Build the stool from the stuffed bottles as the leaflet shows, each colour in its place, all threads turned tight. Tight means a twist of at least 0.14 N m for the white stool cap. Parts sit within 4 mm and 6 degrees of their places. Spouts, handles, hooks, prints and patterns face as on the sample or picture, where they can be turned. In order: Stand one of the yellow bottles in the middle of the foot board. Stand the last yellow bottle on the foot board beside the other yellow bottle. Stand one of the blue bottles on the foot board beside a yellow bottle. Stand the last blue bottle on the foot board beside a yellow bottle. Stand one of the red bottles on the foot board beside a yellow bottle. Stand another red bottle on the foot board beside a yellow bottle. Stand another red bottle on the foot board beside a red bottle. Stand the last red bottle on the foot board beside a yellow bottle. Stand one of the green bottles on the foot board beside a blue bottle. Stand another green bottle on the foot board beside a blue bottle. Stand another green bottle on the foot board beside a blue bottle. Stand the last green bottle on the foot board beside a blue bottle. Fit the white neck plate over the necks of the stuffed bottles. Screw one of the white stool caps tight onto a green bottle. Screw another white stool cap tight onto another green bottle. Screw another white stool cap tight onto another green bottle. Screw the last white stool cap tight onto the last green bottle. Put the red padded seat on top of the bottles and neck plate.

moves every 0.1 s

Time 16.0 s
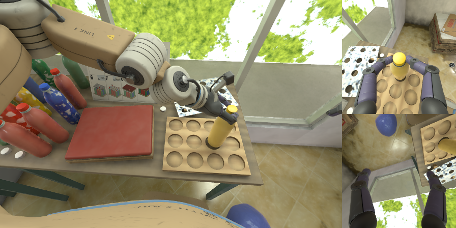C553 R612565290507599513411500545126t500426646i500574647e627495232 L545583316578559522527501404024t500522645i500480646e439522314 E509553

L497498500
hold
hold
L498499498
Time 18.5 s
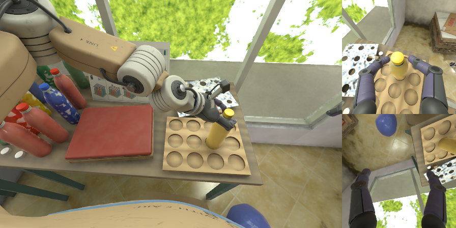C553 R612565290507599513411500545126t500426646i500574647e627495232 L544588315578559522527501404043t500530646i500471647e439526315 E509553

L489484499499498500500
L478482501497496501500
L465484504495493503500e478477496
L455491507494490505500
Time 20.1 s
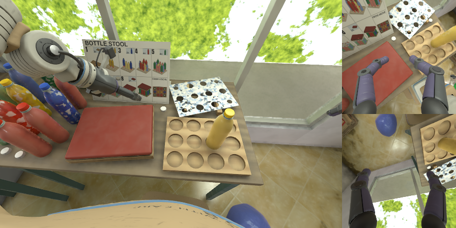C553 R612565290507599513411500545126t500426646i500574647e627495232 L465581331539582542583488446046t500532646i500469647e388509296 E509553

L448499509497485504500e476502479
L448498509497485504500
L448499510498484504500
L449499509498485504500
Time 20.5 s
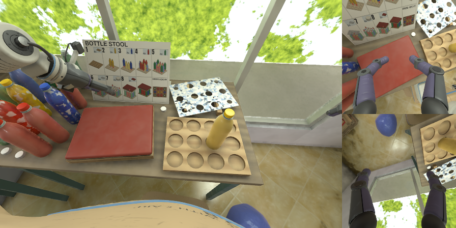C553 R612565290507599513411500545126t500426646i500574647e628495232 L442581336525585546594491467046t500532646i500469647e377512287 E509553

L448499509499485504500
L448499509499484503500
L448498509500484503500
L449498509500485504500e490507486
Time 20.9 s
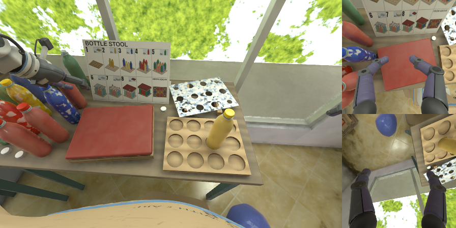C553 R612565290507599513411500545126t500426646i500574647e628495232 L419581340511587549599494489046t500532646i500469647e369518278 E509553

L449499510501485504500e493505488
L449498510501484504500e492509490
L448498509502484503500e493511490
L448499509502484503500
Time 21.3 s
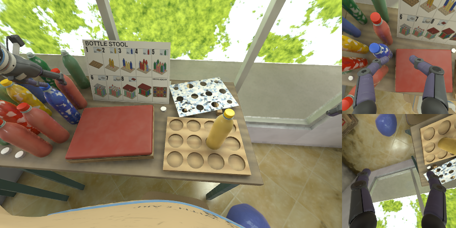C553 R612565290507599513411500545126t500426646i500574647e628495232 L397581345496586551599497512046t500532646i500469647e365523272 E509553

L448499509502485504500
L448498509503485504500
L449498510504485504500
L449498510504485503500
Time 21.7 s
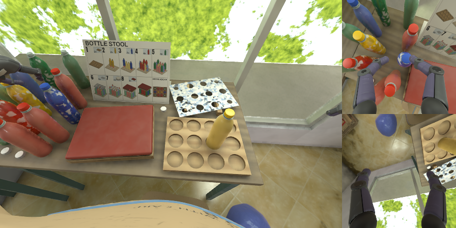C553 R612565290507599513411500545126t500426646i500574647e628495232 L374581350481584551594500534046t500532646i500469647e363527269 E509553

L449498509505485503500
L448498509505484504500
L451498509505485504500
L455498509505487504500
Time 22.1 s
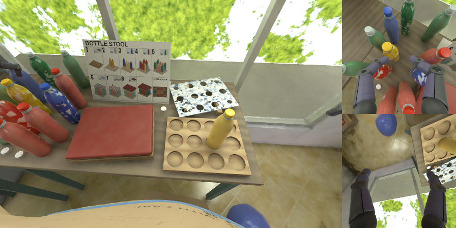C553 R612565290507599513411500545126t500426646i500574647e628495232 L352581355467580550584500554046t500532646i500469647e362529268 E509553

L464497507505490503500
L477497504504493502500
L487497502502496502500
hold
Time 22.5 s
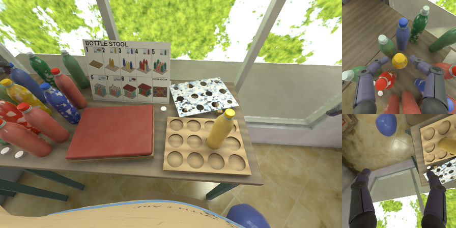C553 R612565290507599513411500545126t500426646i500574647e628495232 L342581357461577550579500561046t500532646i500469647e363529269 E509553

hold
hold
hold
hold
L503498498
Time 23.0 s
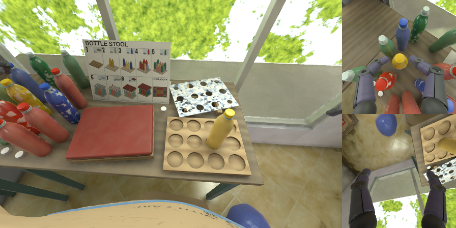C553 R612565290507599513411500545126t500426646i500574647e628495232 L342581357461577550579500561046t500532646i500469647e363529269 E509553

hold
L502498499
hold
hold
L500503500
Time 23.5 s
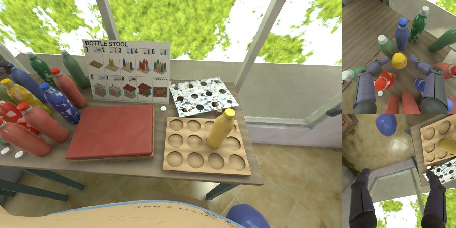C553 R612565290507599513411500545126t500426646i500574647e628495232 L343581357461577550579500561046t500532646i500469647e363529269 E509553

L499509501
L498514502
L497517502t500496500i500505500
L498515501
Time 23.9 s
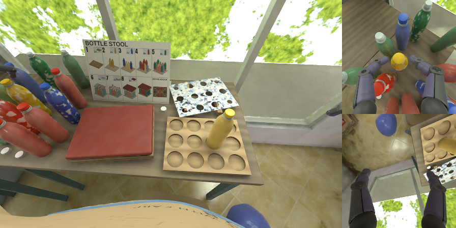C553 R612565290507599513411500545126t500426646i500574647e628495232 L342586358461577550579500561046t500532646i500469647e363530270 E509553

L499511501t500496500i500505500
L500504500t500496500i500505500
Lt500496500i500505500
Lt500496500i500505500
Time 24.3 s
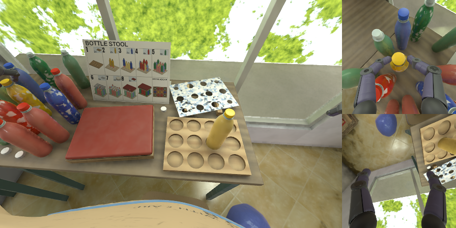C553 R612565290507599513411500545126t500426646i500574647e628495232 L341591359461577550579500561033t500525646i500476647e363531270 E509553

Lt500496500i500505500
Lt500496500i500505500
Lt500496501i500501500
Lt500497499i500508498
Lt500492497i500516494
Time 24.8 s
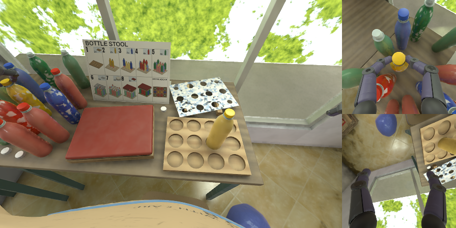C553 R612565290507599513411500545126t500426646i500574647e628495232 L341591359461577550579500561026t500522646i500479647e363531270 E509553

Lt500488495i500523491
Lt500487495i500520492
L500497499t500486495i500521492
L500493499
L501487499501500500500
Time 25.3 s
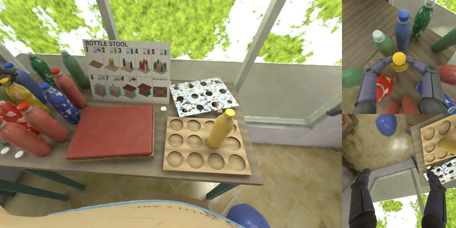C553 R612565290507599513411500545126t500426646i500574647e628495232 L341589359461577551579500561024t500521646i500480646e363531270 E509553

L502476498
L503466498
L508456499500502500500
L514450500500504500500
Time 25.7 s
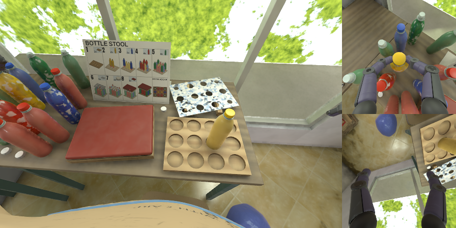C553 R612565290507599513411500545126t500426646i500574647e628495232 L343574359462577552581499559024t500521646i500480646e363528270 E509553

L518446500500505500500
L520446501500505500500e510468507
L520445501499505501500e514456504
L518444499499505501500e517452501
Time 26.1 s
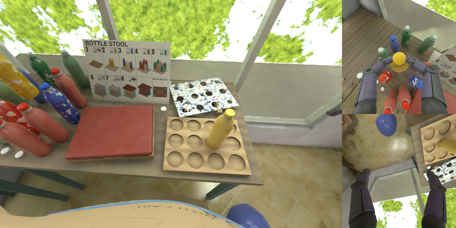C553 R612565290507599513411500545126t500426646i500574647e628495232 L351551359466577555585500553024t500521646i500481646e367515272 E509553

L519445498500505500500e519455499
L520447499500506500500e522459500
L524454500500507500500e522465500
L530461501500508500500e521471501
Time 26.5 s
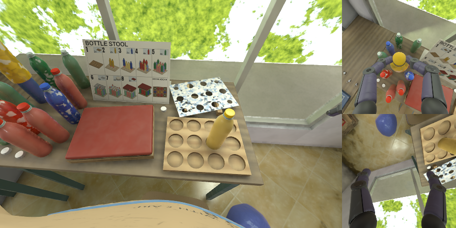C553 R612565290507599513411500545126t500426646i500574647e628495232 L361531360472577558590500544024t500521646i500481646e375497271 E509553

L538474501500511500500e514483500
L546485501500515500500e506492499
L551494497500517500500e501497497
L553497493500517500500
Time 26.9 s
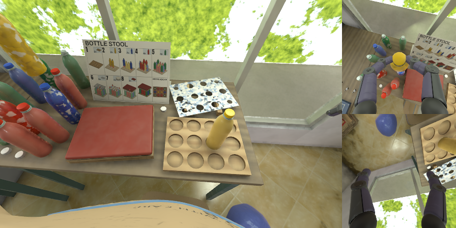C553 R612565290507599513411500545126t500426646i500574647e628495232 L382525359485577562597501523024t500521646i500481646e379492270 E509553

L553498489500517499500
L553499486500517499500
L553499484500518499500
L552499484500518499500
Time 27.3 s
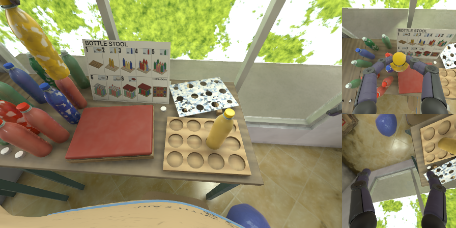C553 R612564290507599513411500545126t500426646i500574647e628495232 L405525354501576564600501498024t500521646i500481646e378492269 E509553

L553499483500517499500e502496499
L553499483500517499500e504494500
L553498483500518499500e506495502
L552498484500517499500e508495505
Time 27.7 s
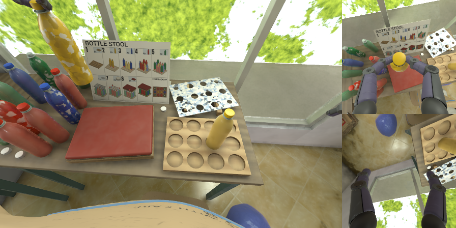C553 R612565290507599513411500545126t500426646i500574647e628495232 L428525347517576562596501473024t500521646i500481646e379490268 E509553

L553498484500517499500e509494507
L552498484499517499500e510493508
L552499484499518499500e511496513
L552499484500518499500e513498517
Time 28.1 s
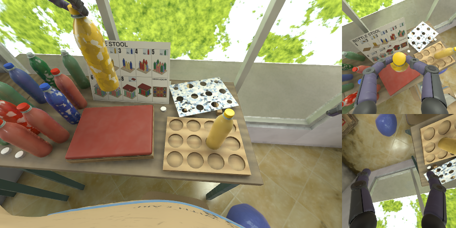C553 R612565290507599513411500545126t500426646i500574647e627495232 L452526340532577555586501449024t500521646i500481646e384487272 E509553

L551498485500517499500e515496516
L552498485500517499500e518496518
L553498484500517499500e520498521
L552498485500518498500e522498519
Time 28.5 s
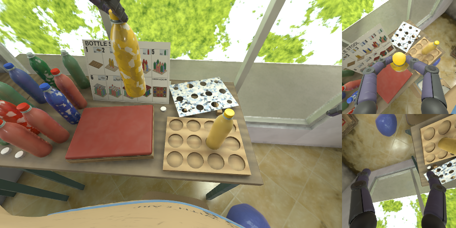C553 R612565290507599513411500545126t500426646i500574647e627495232 L475526333545577545570501429024t500521646i500481646e393485280 E509553

L550500485500518498500
L548504486500517499500
L544513487500515499500
L540522488500513499500
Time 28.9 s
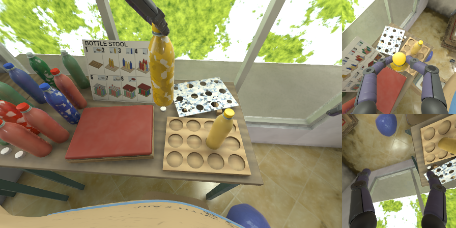C553 R612565290507599513411500545126t500426646i500574647e627495232 L496530326554577533551500414024t500521646i500481646e403484287 E509553

L534531490500511499500
L530538491501510499500
L527542492501509498500
L526545492500508499500e520518523
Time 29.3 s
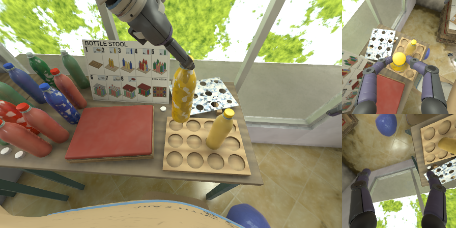C553 R612565290507599513411500545126t500426646i500574647e627495232 L510548322559577525538500408024t500521646i500481646e412489296 E509553

L525545492500508499500e522519522
L525546492500509499500e524521521
L524544492500509499500e525522519
L523544493500508499500e525525518
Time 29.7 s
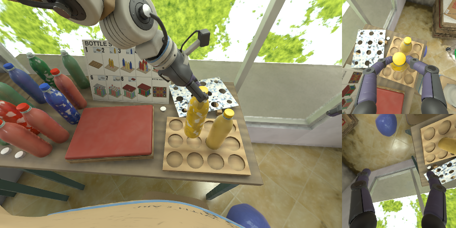C553 R612565290507599513411500545126t500426646i500574647e627495232 L522569319562577516525500403024t500521646i500481646e424498305 E509553

L514538496500505499500
L506533498
L500523499
L498512499501500500500
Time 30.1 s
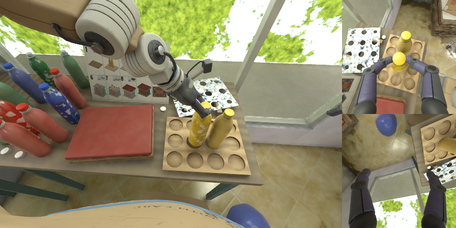C553 R612565290507599513411500545126t500426646i500574647e627495231 L525582318563577514522500403024t500521646i500481646e429506310 E509553

L498505499
hold
hold
hold
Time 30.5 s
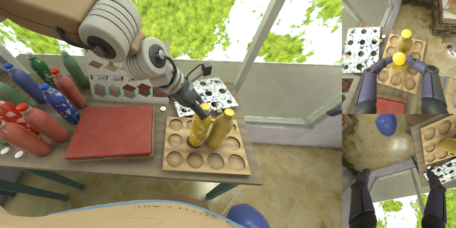C553 R612565290507599513411500545126t500426646i500574647e627495232 L525583318562577514522500403024t500521646i500481646e430507310 E509553

hold
hold
L497499499
L496499499
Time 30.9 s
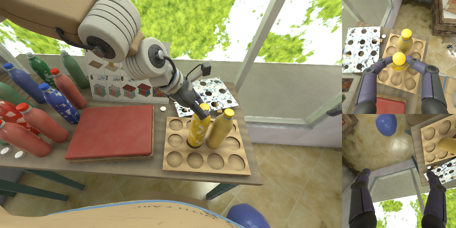C553 R612565290507599513411500545126t500426646i500574647e627495232 L525583318562577515522500403024t500521646i500481646e430507310 E509553

hold
hold
hold
L499500499
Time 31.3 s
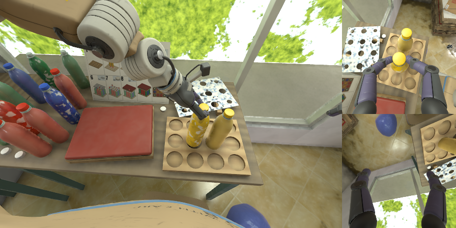C553 R612565290507599513411500545126t500426646i500574647e627495232 L524583318562577515522500403024t500521646i500481646e429508310 E509553

L498503498
L498505498
L499505499
L499505499
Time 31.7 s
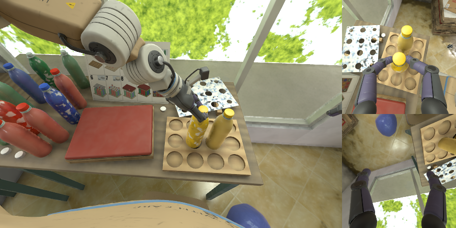C553 R612565290507599513411500545126t500426646i500574647e627495232 L524586318562577515522500403024t500521646i500481646e430509311 E509553

L499505499
L498506499
L497508499
hold
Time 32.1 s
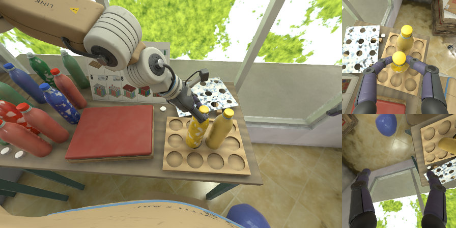C553 R612565290507599513411500545126t500426646i500574647e627495232 L525587318563576515522500403024t500521645i500481646e430511312 E509553

hold
Lt500486495i500520493
hold
L496504499
L496499499
L497494498
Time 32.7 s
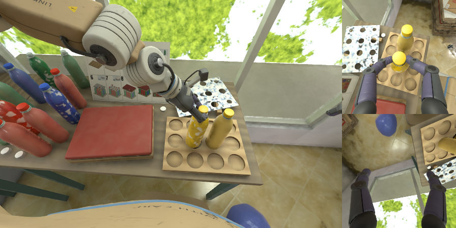C553 R612565290507599513411500545126t500426646i500574647e627495232 L524586318563577515522500403024t500521645i500480646e429510312 E509553

L498490498
L499487498
L499490499
hold
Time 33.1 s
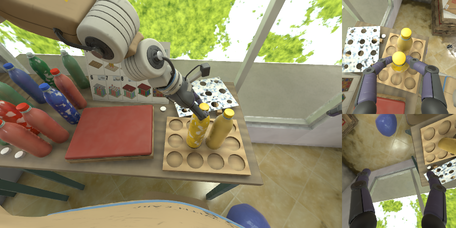C553 R612565290507599513411500545126t500426646i500574647e627495232 L524583318562577514522500403024t500521645i500480647e429508311 E509553

hold
hold
L500500499
L501502499
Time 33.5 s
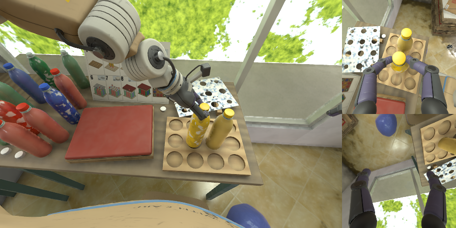C553 R612565290507599513411500545126t500426646i500574647e627495232 L525584318562577514522500403024t500521645i500480647e429508311 E509553

L501504499
L500505499
L499505499
L499505499
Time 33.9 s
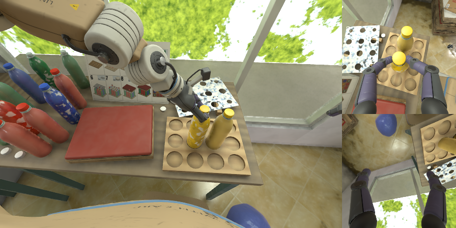C553 R612565290507599513411500545126t500426646i500574647e627495231 L525587318562577515522500403024t500521645i500480647e430510311 E509553

L499505499
L499504499
hold
L498499499
